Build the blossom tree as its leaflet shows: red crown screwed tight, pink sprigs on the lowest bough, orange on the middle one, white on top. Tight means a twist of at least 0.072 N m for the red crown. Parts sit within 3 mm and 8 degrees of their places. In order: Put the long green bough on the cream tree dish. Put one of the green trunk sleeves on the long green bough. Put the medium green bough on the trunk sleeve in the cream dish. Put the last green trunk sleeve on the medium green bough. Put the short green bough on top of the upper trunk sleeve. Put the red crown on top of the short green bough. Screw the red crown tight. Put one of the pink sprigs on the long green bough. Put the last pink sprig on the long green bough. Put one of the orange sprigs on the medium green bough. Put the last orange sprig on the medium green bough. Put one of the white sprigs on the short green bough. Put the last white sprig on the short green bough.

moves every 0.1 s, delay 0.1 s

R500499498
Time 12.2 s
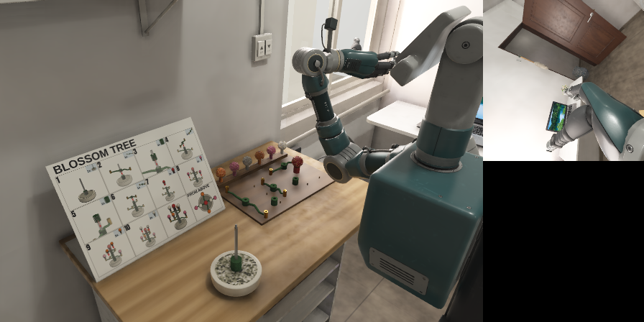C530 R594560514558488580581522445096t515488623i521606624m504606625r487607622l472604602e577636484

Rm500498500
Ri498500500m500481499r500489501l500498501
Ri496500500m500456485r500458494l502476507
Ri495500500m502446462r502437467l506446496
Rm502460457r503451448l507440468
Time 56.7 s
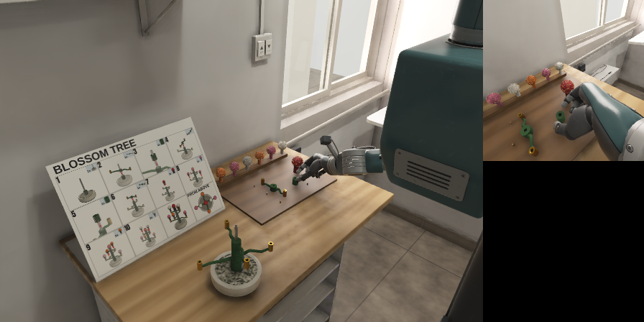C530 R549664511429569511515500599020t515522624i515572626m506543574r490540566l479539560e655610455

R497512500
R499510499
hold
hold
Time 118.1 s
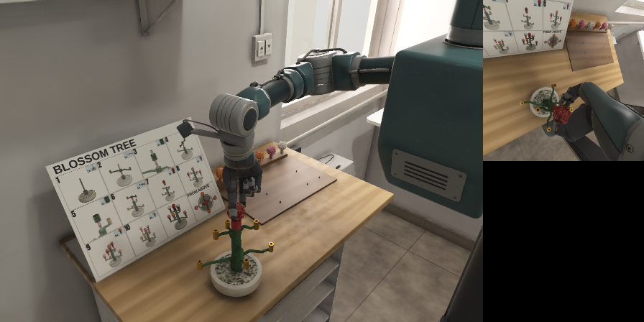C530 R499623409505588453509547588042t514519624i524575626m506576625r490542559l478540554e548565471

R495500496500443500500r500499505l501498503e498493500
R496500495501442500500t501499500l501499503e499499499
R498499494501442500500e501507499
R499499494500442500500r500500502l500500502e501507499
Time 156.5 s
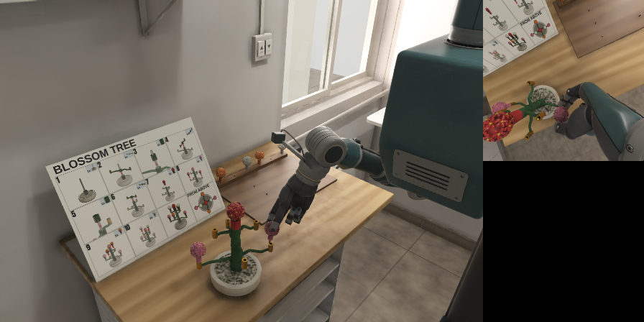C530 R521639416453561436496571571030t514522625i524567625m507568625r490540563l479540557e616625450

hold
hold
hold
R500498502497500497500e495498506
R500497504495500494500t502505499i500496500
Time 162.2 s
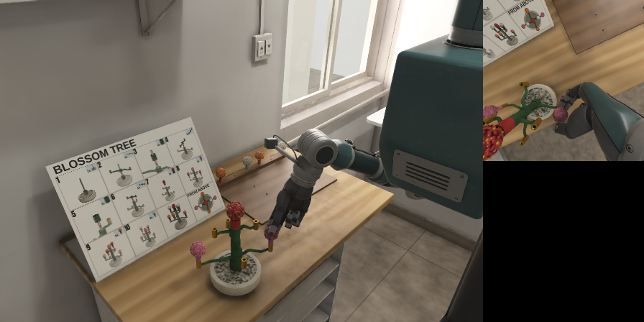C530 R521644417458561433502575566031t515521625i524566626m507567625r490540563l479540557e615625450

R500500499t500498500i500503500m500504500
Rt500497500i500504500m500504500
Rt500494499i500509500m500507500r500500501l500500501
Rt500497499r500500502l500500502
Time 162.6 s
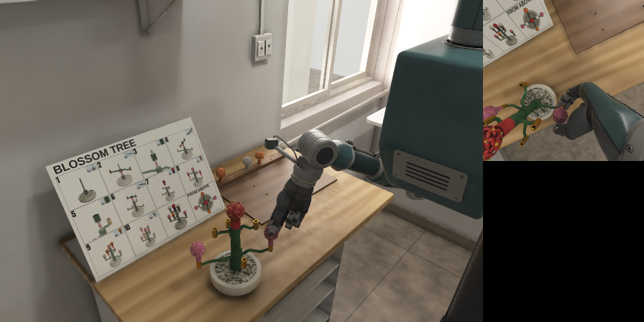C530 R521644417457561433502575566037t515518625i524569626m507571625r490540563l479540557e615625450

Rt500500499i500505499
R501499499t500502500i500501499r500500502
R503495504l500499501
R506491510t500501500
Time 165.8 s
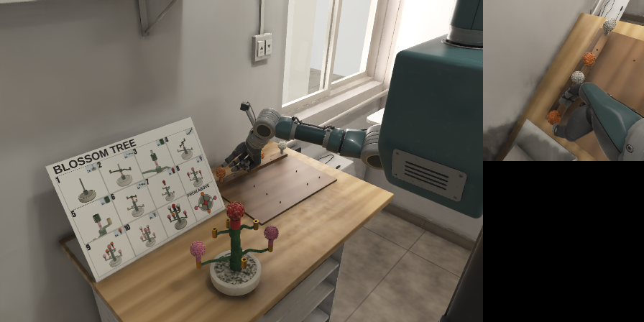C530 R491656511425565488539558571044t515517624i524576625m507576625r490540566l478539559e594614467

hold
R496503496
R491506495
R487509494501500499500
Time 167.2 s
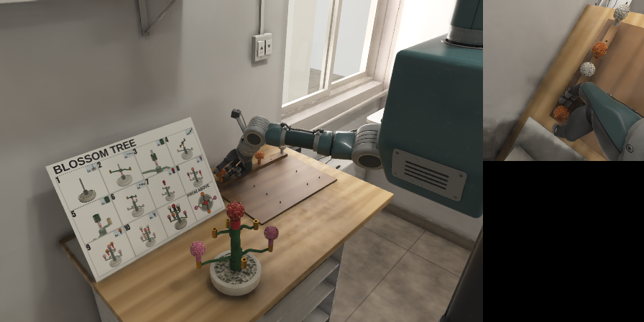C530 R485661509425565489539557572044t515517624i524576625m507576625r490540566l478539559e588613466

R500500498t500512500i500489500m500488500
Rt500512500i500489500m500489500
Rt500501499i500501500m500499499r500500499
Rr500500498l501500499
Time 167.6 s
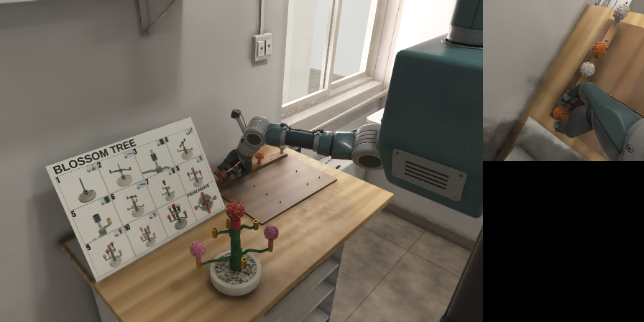C530 R485661509425565489539557572028t515524625i524567626m507567626r490540566l478539559e588613466

R500500499l501501498
Rt500504500i500499500m500497500r500501498
Rt500504500
Rr500500498l500500499
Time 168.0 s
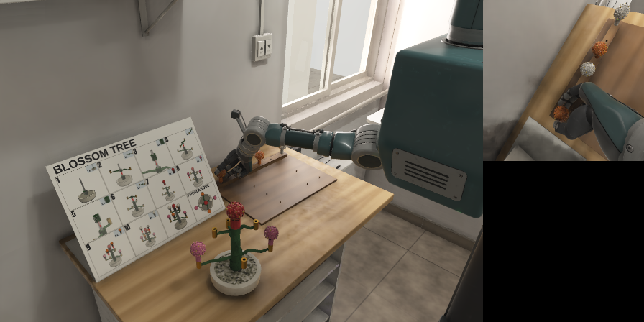C530 R485661509425565489539557572030t515524624i524569625m507568626r490541564l479540557e588613466

R501498499
R501492499
R501485498
R501480495500498500500
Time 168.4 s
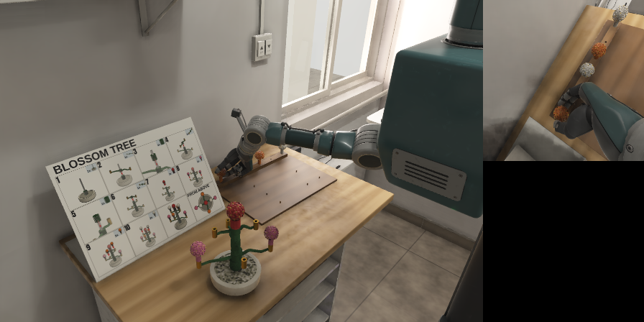C530 R485660509425565489539557572029t515524625i524569625m507568626r490540562l479540557e588613466

R503479489500497500500
R506482476501495500500e514503502
R509486463501492501500
R512487455501489500500
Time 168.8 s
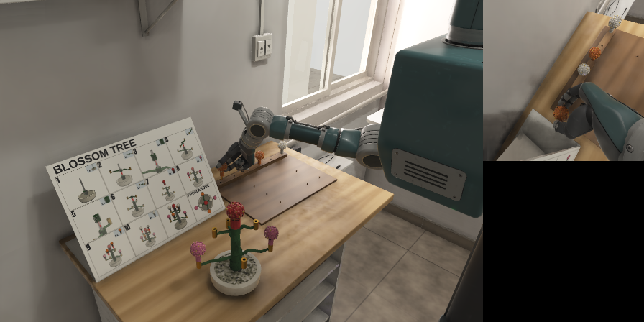C530 R487652503426566485536557574029t515524625i524569625m507568626r490540562l479540557e591613467

R513486451501487500500
R513485450502486500500
R512484448501487500500e518505497
R511483449501488500500
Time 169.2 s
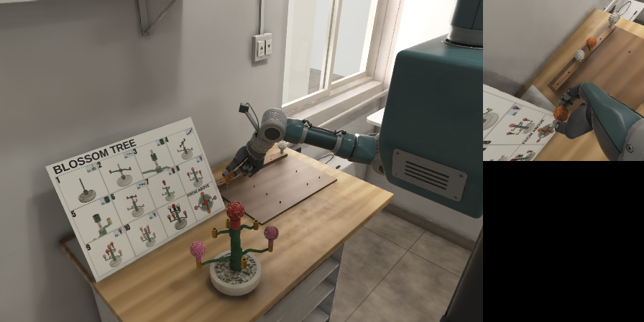C530 R493646483429566474521555580029t515524625i524569625m507568626r490540562l479540557e600617464

R511483449501489500500
R511483449501489500500
R510482448501489500500e505503495
R509482448501489500500e502502496
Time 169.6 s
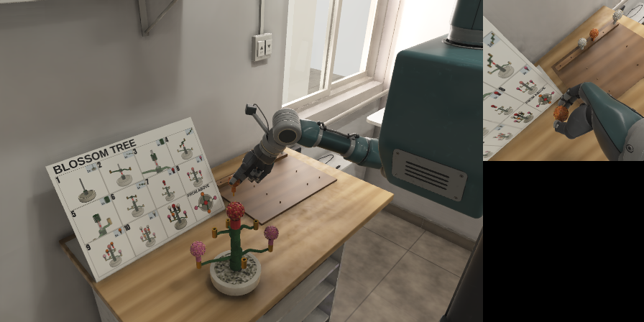C530 R498639462434566464509554584029t515524625i524569625m507568626r490540562l479540557e605619462

R509483448501488500500e499503495
R509484448501488500500e496504493
R509484449501488500500e493504493
R507485452501489500500e491503493
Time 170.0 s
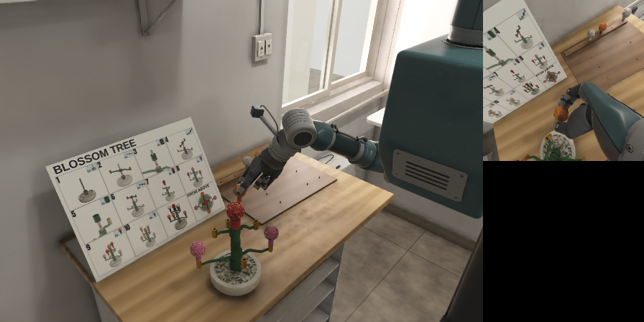C530 R502632441440567455495553585029t515524625i524569625m507568626r490540562l479540557e605620460

R506488458501490500500
R504491469501492500500
R503494479500494499500
R501497489
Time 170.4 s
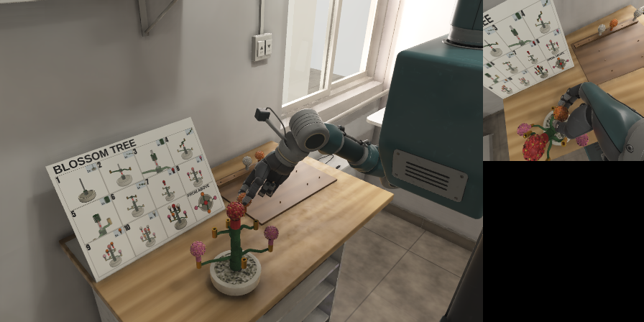C530 R505628426446567449485552584029t515524625i524569625m507568626r490540562l479540557e602622457

hold
hold
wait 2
R495500499
R489500500
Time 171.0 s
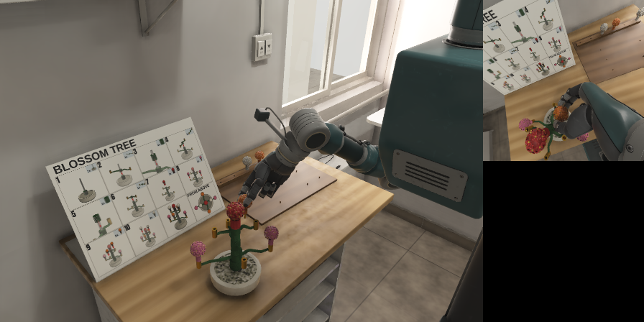C530 R505627424448567448484552584029t515524625i524569625m507568626r490540562l479540557e600622456

R482500501
R479501502
R482501501
R487501501
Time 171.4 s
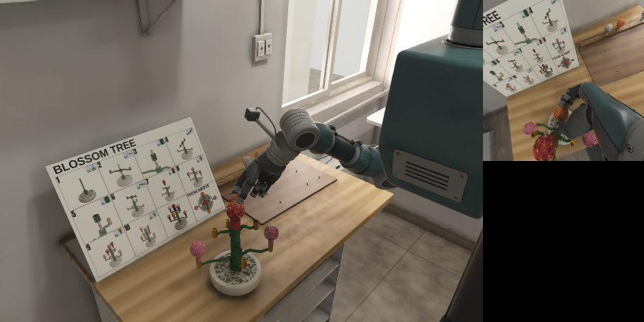C530 R499628425448567448484552584029t515524625i524569625m507568626r490540562l479540557e595621455

R493502499
R497504499
R499505498
R499506498
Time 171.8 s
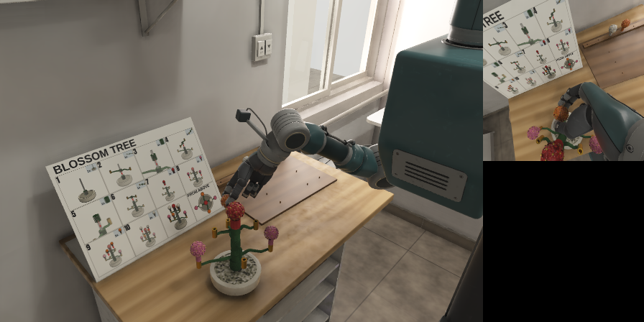C530 R495629426448567448484552584029t515524625i524569625m507568626r490540562l479540557e593621455

R500506498
R500505498
hold
R500501499
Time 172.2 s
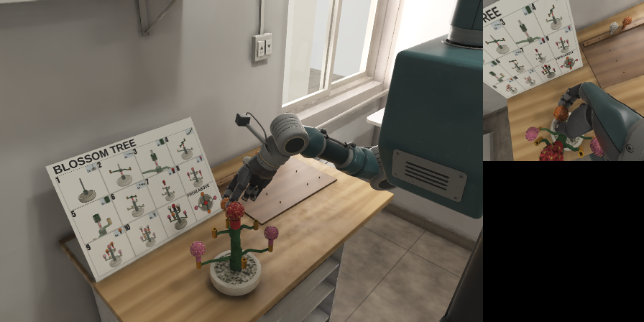C530 R495631425448567448484552584029t515524625i524569625m507568626r490540562l479540557e594622454

hold
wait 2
R500502498
R500505498
R499507498e503499502
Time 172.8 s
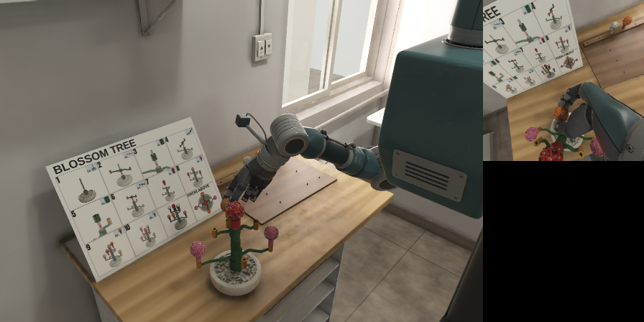C530 R495631425448567448484552584029t515524625i524569625m507568626r490540562l479540557e594622454

R499506499e502499503
hold
R500501498
hold
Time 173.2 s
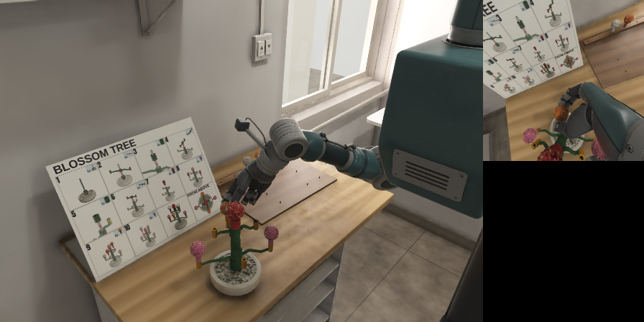C530 R495634425448567448484552584029t515524625i524569625m507568626r490540562l479540557e595622455

hold
Rt500502500m500498499
Rt500499500m500499500
Ri500501500m500501500
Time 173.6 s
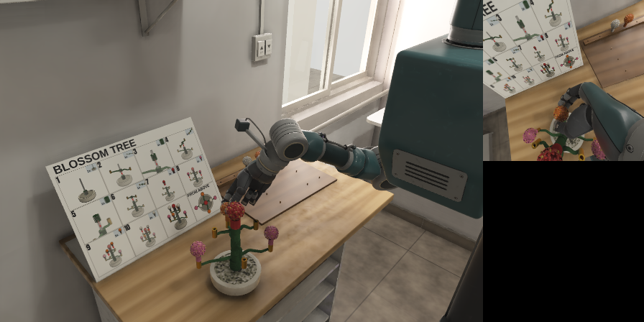C530 R495634425448567448484552584029t515524625i524569625m507568626r490540562l479540557e595622454

Rt500498500i500502500m500502500
Rt500498500i500503500m500503500
Rt500497500i500504500m500503500
Rt500495500i500506500m500507500r500500501l500500501
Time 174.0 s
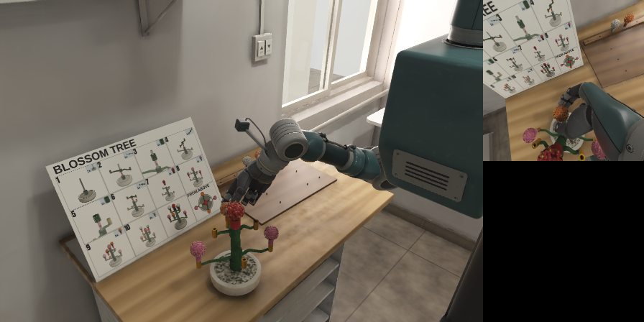C530 R495634425448567448484552584034t515522625i524571625m507570626r490540562l479540557e595622454

R500500499r500500502l500500502
Rm500503499
R501499500r500500502
R504494503l500500501
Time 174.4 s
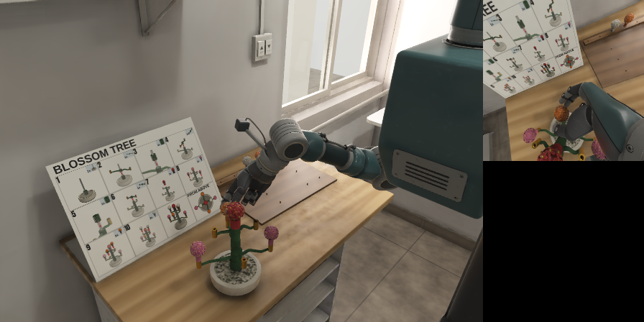C530 R494634425448567448484552584044t515517625i524576625m507577626r491540564l479540558e595622454

R509489508500501501500r500500502
R514488520500503501500l500499501
R517491532500505501500
R517497543501509502500e527495517
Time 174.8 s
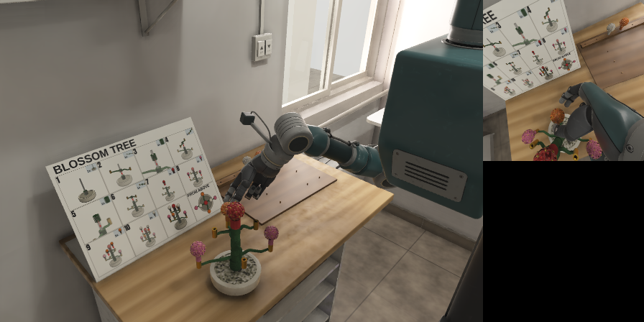C530 R498630430446567449485552584044t515517625i524577625m507576625r491540566l478539559e598621457

R517504549501512503500
R517509553501514503500
R517511553500514503500
R517512553500513503500e531493510
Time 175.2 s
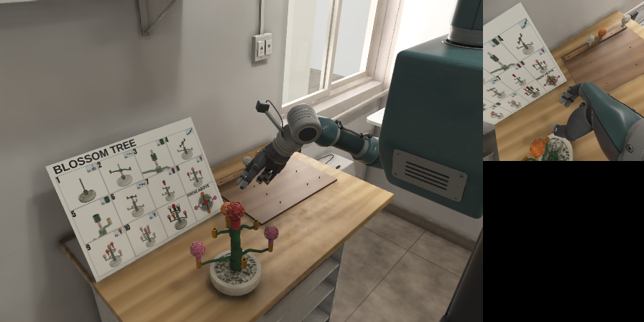C530 R504631450437565458496551586044t515517625i524577625m507576625r491540566l478539560e610619462

R518512554501511502500
R518513555501510502500
R518513554500509502500
R518514553500509502500e523490508
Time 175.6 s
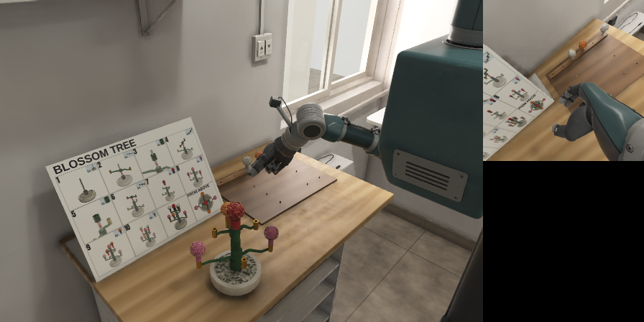C530 R511636473429563469508551586044t515517625i524577625m507576625r491540566l478539560e622616466

R518513553501509502500e519489508
R517514553501510502500e515491506
R517515553501510502500e511493505
R516516553501510502500
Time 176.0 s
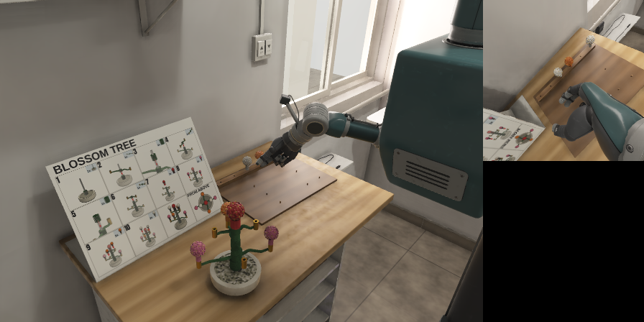C530 R517642496424561478517551584044t515517625i524577625m507576625r491540566l478539560e629612469

R515516553501511502500
R513517552500512503500
R511517551500512503500
R508518546501512502500e488500504
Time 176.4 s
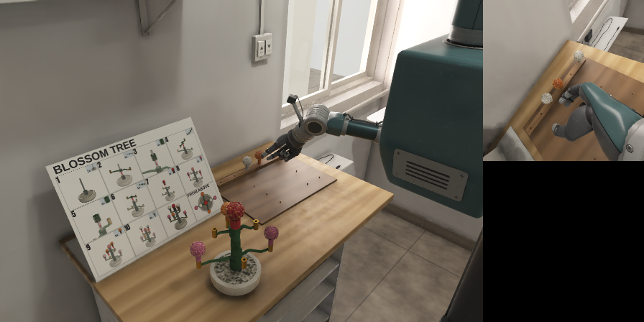C530 R523649519420559490528552581044t515517625i524577625m507576625r491540566l478539560e630611470

R506516540501511502500
R504512529501509502500
R502508518501506501500
R500504508
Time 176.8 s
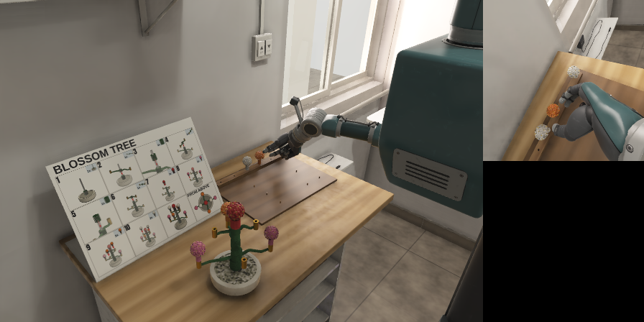C530 R526656536417556502538553576044t515517625i524577625m507576625r491540566l478539560e626612471

R500501503500502500500
hold
hold
hold
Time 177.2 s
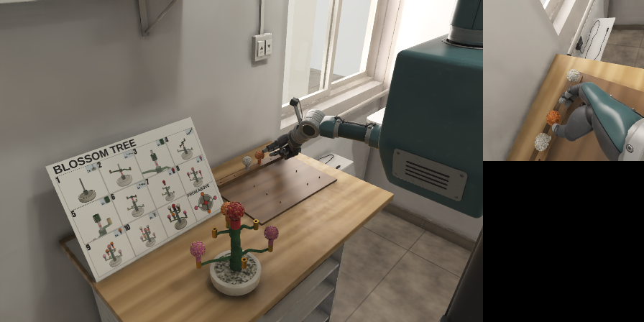C530 R526657539417556505540553575044t515517625i524577625m507576625r491540566l478539560e624612471

hold
hold
R500498498
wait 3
R495501498500500499500
R489503497500500498500
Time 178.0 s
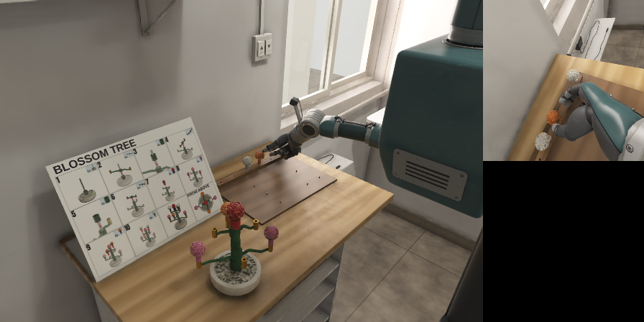C530 R526657539417556505540553575044t515517625i524577625m507576625r491540566l478539560e624612471

R485505497
R486507498500500499500
R488507498
R491505499
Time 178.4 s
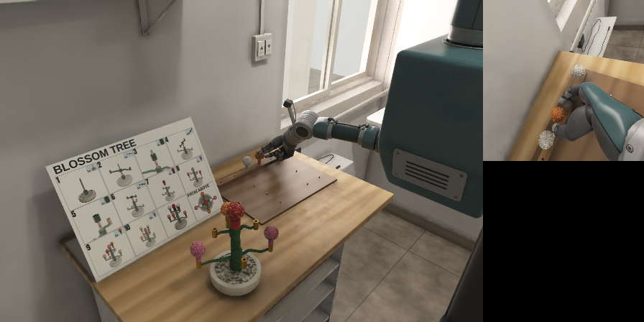C530 R521659539418557505541552575044t515517625i524577625m507576625r491540566l478539560e618613471

R495503499
hold
R500499499
hold
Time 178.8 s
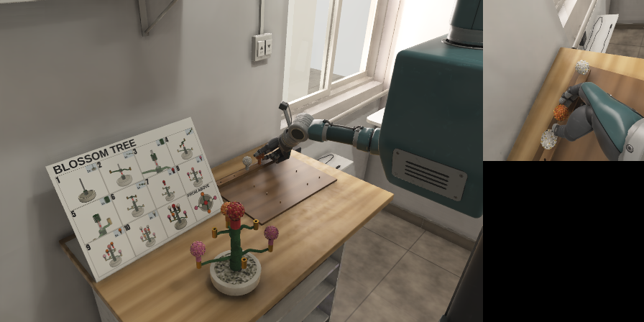C530 R518661539418557505541552575044t515517625i524577625m507576625r491540566l478539560e615613471

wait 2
R500499499t500507500i500494500m499494500
R500499500500499499500t500512500i500489500m499489500
Rt500513500i500488500m500488500
Rt500503499i499498499m500499499r500500499
Ri499501499m500501499r500500498l501501498
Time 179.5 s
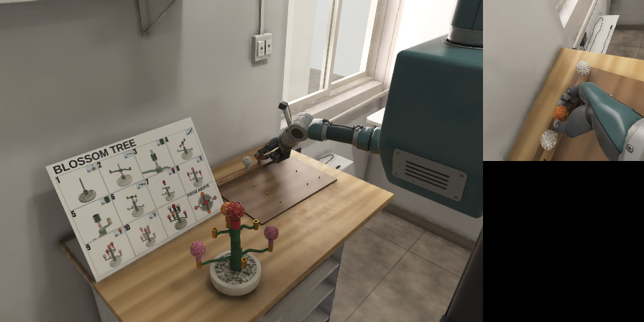C530 R518661539419558504541552575029t515525625i524568626m506569626r491540566l478539560e615613471

Rr500500497
Rt500502499m500499500l500501498
Rt500502500i500499500
Rr499501499l500500499
